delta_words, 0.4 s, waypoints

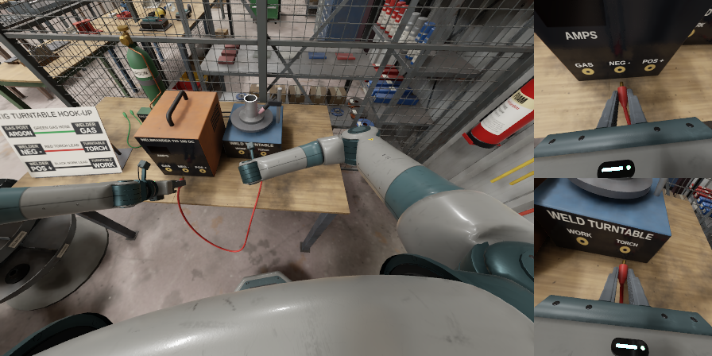R -21 649 528, 12 70 70, 99 -8 -8, 21. L -379 652 424, 13 76 64, 99 -13 -4, 20. Base. Head -9 55. Camera 707, 0 82 57, 100 0 0

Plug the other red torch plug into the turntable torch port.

R right 1 tipaway 0 close 21 L right 2 up 1 tipaway 0 close 20 B500500500
